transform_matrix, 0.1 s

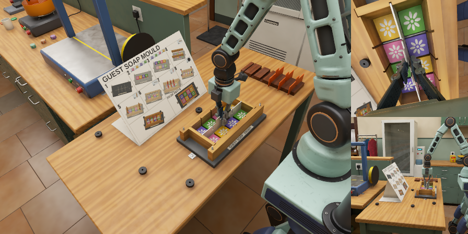R 390 -35 59, 0 1 -100, -100 0 0, 10. Base. Camera -33 522 774, 56 -44 -70, -69 -72 -10
matrix: 0.003 -1.000 0.002 0.390 -1.000 -0.003 0.005 -0.035 -0.005 -0.002 -1.000 0.059; gripper: 0.010
base: 0.000 0.000 0.000

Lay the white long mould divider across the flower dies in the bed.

matrix: 0.003 -1.000 0.001 0.390 -1.000 -0.003 0.002 -0.035 -0.002 -0.001 -1.000 0.059; gripper: 0.016
